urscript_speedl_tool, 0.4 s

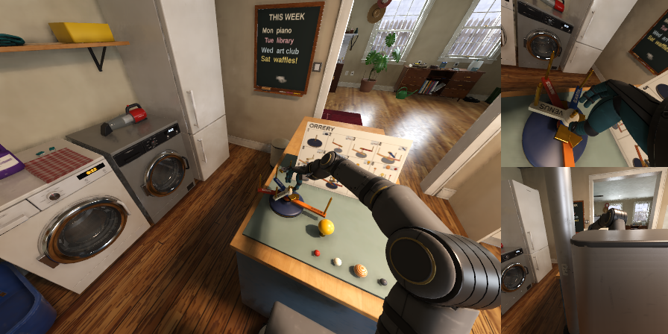R 168 490 487, -24 97 -6, -26 -1 97, 39, tips 12 13 104, 20 65 105, 5 65 106. Base. Head 25 39. Camera 1479, 0 63 78, 100 0 0

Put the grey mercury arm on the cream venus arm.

speedl(in_tool([0.046, 0.003, -0.183, 0.00, 0.00, 0.00]), a=5)
rq_move(132)
set_thumb([0.000, 0.000, 0.000])
set_index([0.000, 0.000, 0.000])
set_middle([0.000, 0.000, 0.000])
set_base([0.000, 0.000, 0.000])
set_head([0.00, 0.00])
